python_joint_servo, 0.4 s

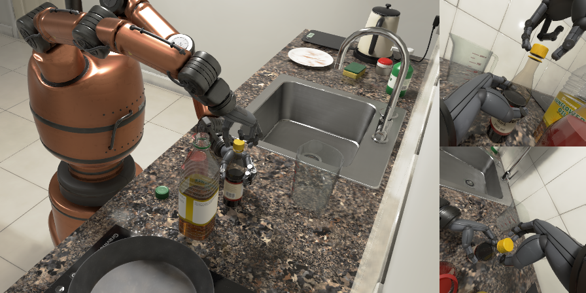R joints 13 63 14 33 -4 58 -52, 699 -235 192, 0 -1 -100, 78 63 0, 40, tips 12 13 104, 20 66 105, 5 66 105, -8 34 55. L joints -5 106 47 35 -59 -23 58, 699 -238 88, 27 -95 -17, -96 -24 -16, 41, tips 13 -13 104, 17 -67 105, 3 -66 105, -10 -65 102. Torso joints 217. Camera 1020 -1023 780, -35 74 -58, 88 47 7
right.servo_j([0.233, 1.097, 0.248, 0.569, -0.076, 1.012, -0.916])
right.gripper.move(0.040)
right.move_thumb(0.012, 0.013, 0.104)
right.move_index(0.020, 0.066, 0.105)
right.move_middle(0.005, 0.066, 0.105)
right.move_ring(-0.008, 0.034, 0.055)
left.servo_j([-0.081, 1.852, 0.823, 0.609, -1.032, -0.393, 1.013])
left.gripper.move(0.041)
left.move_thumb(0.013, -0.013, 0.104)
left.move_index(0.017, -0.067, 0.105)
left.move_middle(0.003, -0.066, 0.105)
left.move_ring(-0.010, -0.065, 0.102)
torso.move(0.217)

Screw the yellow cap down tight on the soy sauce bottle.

right.servo_j([0.241, 1.071, 0.248, 0.622, -0.074, 0.985, -0.913])
right.gripper.move(0.028)
right.move_thumb(0.012, 0.022, 0.104)
right.move_index(0.020, 0.057, 0.105)
right.move_middle(0.005, 0.057, 0.105)
left.servo_j([-0.080, 1.853, 0.823, 0.608, -1.034, -0.394, 1.015])
left.gripper.move(0.026)
left.move_thumb(0.014, -0.042, 0.096)
left.move_index(0.017, -0.050, 0.102)
left.move_middle(0.003, -0.057, 0.103)
left.move_ring(-0.011, -0.061, 0.102)
